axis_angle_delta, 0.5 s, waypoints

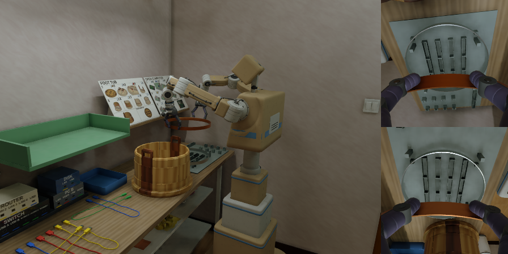R 501 -189 283, -2 28 -96, -100 -7 0, 61, tips 0 -39 146, 0 39 146. L 489 147 287, -1 -27 -96, 100 0 -1, 61, tips 0 39 146, 0 -38 147. Base. Camera -540 1581 716, 52 -82 -24, -84 -54 2

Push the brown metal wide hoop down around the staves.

right position: 0.0 1.5 0.3; rotation: 0.99 -0.10 -0.08 0.4; gripper: 5.9; thumb: 0.0 0.0 0.1; index: 0.0 -0.2 0.0
left position: 0.0 0.2 0.1; rotation: -0.99 -0.09 0.13 1.2; gripper: 4.6; thumb: 0.0 -0.2 0.1; index: 0.0 0.3 0.0
base: -2.0 11.2 11.1
